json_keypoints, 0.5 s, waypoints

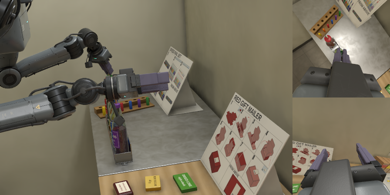R 460 -365 464, 99 -13 3, -13 -87 47, 94. L 367 469 296, 38 37 -85, 70 -71 0, 7. Base. Camera 257 -1421 788, 13 94 -32, 98 -17 -9
{"right": {"points": [340.8, -349.1, 460.1, 467.3, -315.5, 437.5, 451.9, -415.1, 490.8]}, "left": {"points": [322.3, 424.1, 397.9, 377.0, 459.1, 296.0, 357.7, 478.6, 296.1]}, "base": [0.0, 0.0, 0.000]}

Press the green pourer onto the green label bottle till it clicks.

{"right": {"points": [340.6, -349.0, 459.9, 467.2, -315.4, 437.4, 451.8, -415.0, 490.7]}, "left": {"points": [322.9, 425.8, 391.0, 374.9, 463.1, 289.0, 360.8, 477.4, 289.0]}, "base": [0.1, 0.0, 0.000]}
